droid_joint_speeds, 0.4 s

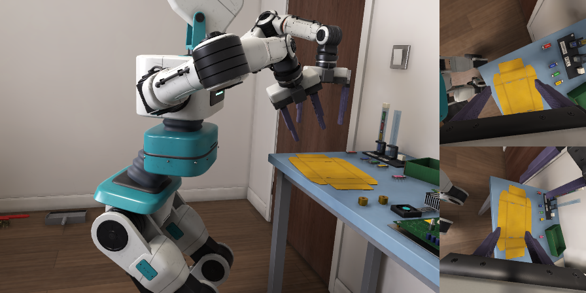R joints 113 50 -91 127 -83 63 -27, 418 -62 133, 35 46 -82, 87 18 47, 68. L joints 138 22 -126 91 134 -79 152, 456 123 135, 0 0 -100, 98 20 0, 122. Torso joints 203. Base. Camera 378 -1126 328, -19 95 -24, 98 20 5

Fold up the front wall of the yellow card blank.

[0.00, 0.00, 0.00, 0.00, 0.00, 0.00, 0.00, 0.47, 0.00, 0.00, 0.00, -0.01, 0.00, 0.00, 0.00, 0.05, 0.000, -0.005, 0.000, 0.240]
